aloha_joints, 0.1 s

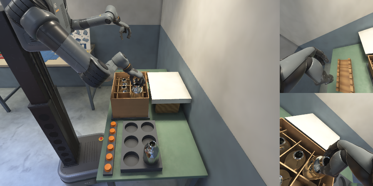R joints 40 32 -84 98 6 -76 101, 495 -20 256, -1 -2 -100, 99 -16 -1, 31, tips 17 21 123, 25 68 125, 6 69 125, -14 43 57. L joints -11 50 0 129 23 -80 50, 478 400 453, 1 0 -100, -90 -43 -1, 44, tips 17 -16 124, 26 -77 124, 6 -77 125, -13 -40 66. Torso joints 913. Base. Camera 332 -850 832, 17 77 -61, 98 -21 1
[-0.197, 0.879, 0.007, 2.246, 0.399, -1.402, 0.880, 0.46, 0.017, -0.016, 0.124, 0.026, -0.077, 0.124, 0.006, -0.077, 0.125, -0.013, -0.040, 0.066, 0.699, 0.561, -1.474, 1.708, 0.106, -1.319, 1.758, 0.32, 0.017, 0.021, 0.123, 0.025, 0.068, 0.125, 0.006, 0.069, 0.125, -0.014, 0.043, 0.057, 0.913, 0.000, 0.000, 0.000]

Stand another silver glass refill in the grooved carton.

[-0.199, 0.878, 0.008, 2.247, 0.399, -1.401, 0.880, 0.47, 0.017, -0.016, 0.124, 0.027, -0.077, 0.124, 0.006, -0.078, 0.124, -0.013, -0.040, 0.066, 0.673, 0.505, -1.520, 1.562, 0.056, -1.222, 1.806, 0.17, 0.019, 0.044, 0.117, 0.024, 0.057, 0.122, 0.006, 0.056, 0.120, -0.013, 0.043, 0.057, 0.913, 0.000, 0.000, 0.000]
